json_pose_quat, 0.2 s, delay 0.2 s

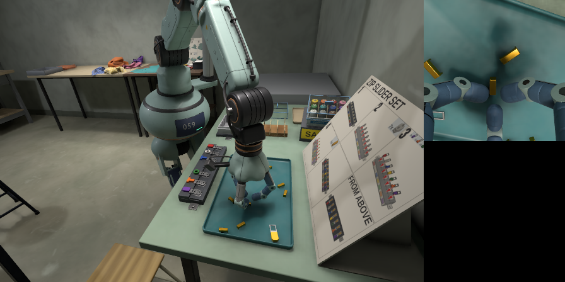R 559 -112 21, 0 0 -100, -43 90 0, 16, tips 0 -16 133, 14 8 133, -14 8 132. Base. Camera 878 -403 433, -75 46 -48, 56 82 -8
{"arm": {"position": [0.559, -0.112, 0.021], "rotation": [0.002, 0.223, -0.975, 0.001], "gripper": 0.016, "thumb": [0.000, -0.016, 0.133], "index": [0.014, 0.008, 0.133], "middle": [-0.014, 0.008, 0.132]}, "base": [0.000, 0.000, 0.000]}

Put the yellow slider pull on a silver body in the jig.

{"arm": {"position": [0.588, -0.118, 0.032], "rotation": [0.002, 0.059, -0.998, 0.001], "gripper": 0.024, "thumb": [0.000, -0.020, 0.133], "index": [0.018, 0.010, 0.133], "middle": [-0.017, 0.010, 0.132]}}
